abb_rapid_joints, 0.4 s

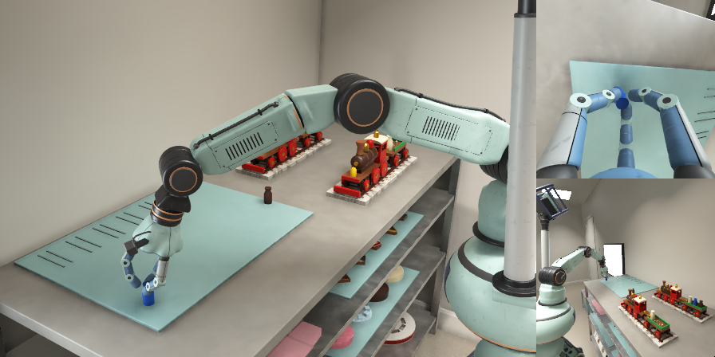R joints -45 59 50 -10 47 73, 530 530 55, 26 20 -95, 90 -41 16, 15, tips 0 -16 146, 12 7 145, -14 9 146. Torso joints 286. Base. Camera -189 1202 683, 50 -78 -39, -84 -54 1
MoveAbsJ [-45.0,59.1,50.3,-10.0,46.8,72.8], vmax, fine, tool0;
g_MoveTo 14.8;
Set_thumb [0.0,-16.0,145.9];
Set_index [11.6,6.5,144.6];
Set_middle [-14.0,9.5,146.3];
Set_torso [286.2];
Set_base [0.0,0.0,0.0];

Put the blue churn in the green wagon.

MoveAbsJ [-45.0,58.5,50.4,-9.9,47.4,72.8], vmax, fine, tool0;
g_MoveTo 0.5;
Set_thumb [0.0,-14.3,144.8];
Set_index [11.3,6.3,144.5];
Set_middle [-11.6,7.1,144.8];
Set_base [0.0,0.3,0.0];
